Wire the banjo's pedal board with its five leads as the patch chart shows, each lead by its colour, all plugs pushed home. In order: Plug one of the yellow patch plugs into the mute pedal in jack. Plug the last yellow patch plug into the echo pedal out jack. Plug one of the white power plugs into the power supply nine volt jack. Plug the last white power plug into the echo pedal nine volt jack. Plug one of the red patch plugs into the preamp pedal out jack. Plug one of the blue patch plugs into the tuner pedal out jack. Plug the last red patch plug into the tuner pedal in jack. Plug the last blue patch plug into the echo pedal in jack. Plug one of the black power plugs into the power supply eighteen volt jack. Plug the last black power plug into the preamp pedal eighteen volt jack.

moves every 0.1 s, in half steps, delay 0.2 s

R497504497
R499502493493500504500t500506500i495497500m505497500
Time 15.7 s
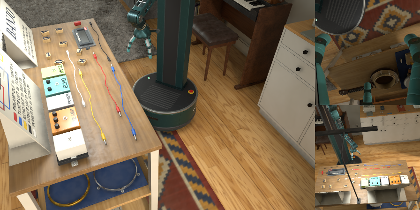C542 R480714609500600500454500411148t500416653i573542653m427542653e497629643

R502496487478500511500t500512500i490494500m510494500
R508482485466490516500t500511500i490494500m510494500
R514462485461476519500t500509500i491495500m509495500
R514452482466458519500t500506500i491495500m509495500
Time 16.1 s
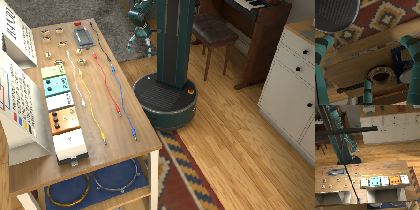C542 R480712607494599487457486411130t500426653i564537653m436537653e502631652

R510452481476442518500t500505500i491495500m509495500
R506460476489434518500t500505500i491495500m509495500
R503466476499432517500t500507500i491495500m509495500
R501468475505432517500t500508500i491495500m509495500
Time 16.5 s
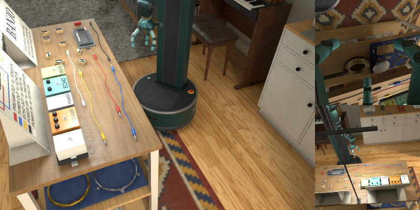C542 R483701603491594466494466406110t500434653i553531653m447531653e508632664

R501470475509432519500t500508500i490494500m510494500
R503472473511434522500t500508500i490494500m510494500
R504474472514436522500t500508500i490494500m510494500
R506472471518438524500t500508500i490494500m510494500
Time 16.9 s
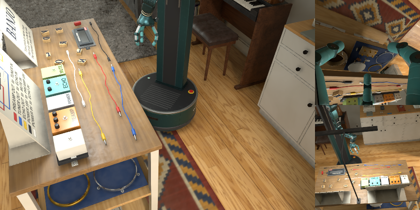C542 R483694598494594468543473414086t500444653i542524653m458524653e508632663

R506472468523438525500t500509500i489494500m511494500
R509472465525440528500t500512500i489494500m511494500
R512470462527442530500t500512500i489493500m511493500
R518468460528446531500t500513500i489493500m511493500
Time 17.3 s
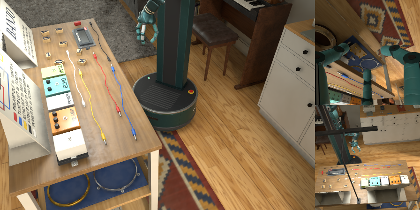C542 R485688592489597479580496440059t500455653i530517653m470517653e508632657

R524464457529446536500t500513499i493496499m507496499
R531460454529448539500t500513499i494497499m506497499
R540456449529452541500t500513500
R554452441526454544500t500504498i492496497m508496497
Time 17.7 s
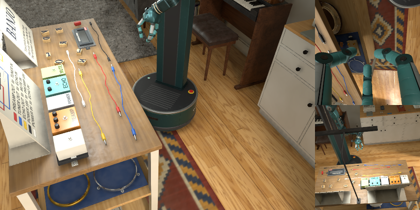C542 R489679585470595491593527476033t500472652i520511652m480511652e511631648

R569448433520456547500t500513494i479488489m521488489
R574452426510452542500t500501500i500500501m500500501
R568460420502446533500t500510497i493496496m507496496
R556472421499452520500t500495503i510506505m490506505
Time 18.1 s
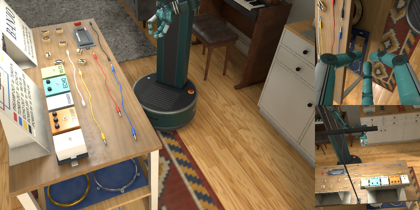C542 R501668572444582490582557511005t500483649i507504647m493504647e520627637

R544482429498470510500t500498502
R527490449497486503500
R513498472t500499501
R502504490
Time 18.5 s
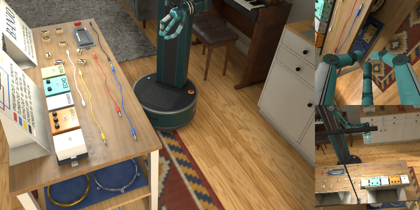C542 R511662558440576476571565529021t500481652i516509652m484509652e525624632

hold
hold
hold
hold
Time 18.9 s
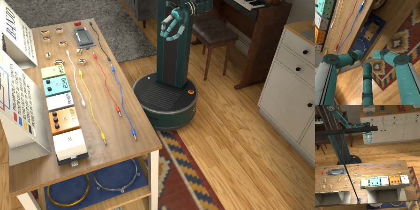C542 R511662557440576475571564529022t500480652i517510652m483510652e525624632

R499508493
hold
R499506496
hold
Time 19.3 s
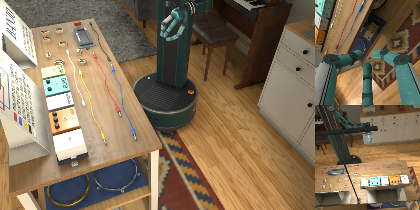C542 R511663557441576475571564529023t500480652i517510652m483510652e525624631

hold
R499504496
B500500505
B500500515
